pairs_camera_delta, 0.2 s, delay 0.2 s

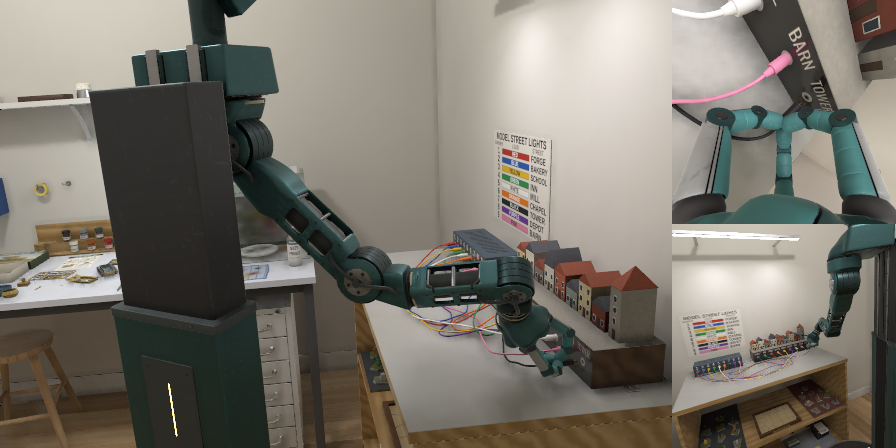R 427 266 1044, 68 70 22, 43 -14 -89, 1, tips 0 -10 137, 5 3 134, -9 5 137. Base. Camera 572, -7 -97 -24

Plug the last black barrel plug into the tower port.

position x=+8 y=+0 z=-1 rotation rx=+0.0 ry=+0.0 rz=+0.0 grip=-1 thumb thumb_x=+0 thumb_y=+8 thumb_z=-6 index index_x=-6 index_y=-4 index_z=-5 middle middle_x=+10 middle_y=-6 middle_z=-8 | base forward=+0 left=+0 turn_left=+0.0
